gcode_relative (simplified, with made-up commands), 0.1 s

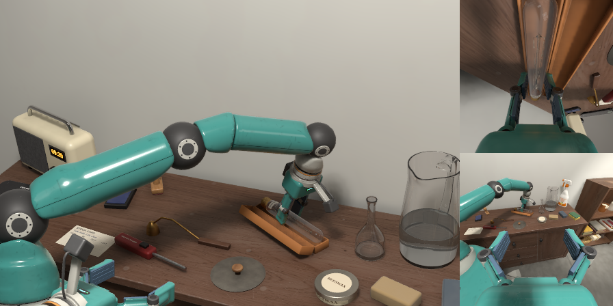R 383 -101 1161, 44 87 -23, 90 -44 3, 96. L 535 526 840, -29 19 -94, -71 -69 8, 30. Camera 654 -871 1808, -15 86 -50, 99 14 -6

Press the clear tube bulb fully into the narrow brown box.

T2 G91 G1 X0.0 Y0.0 Z0.0 A0.0 B0.0 C0.0 S45.8
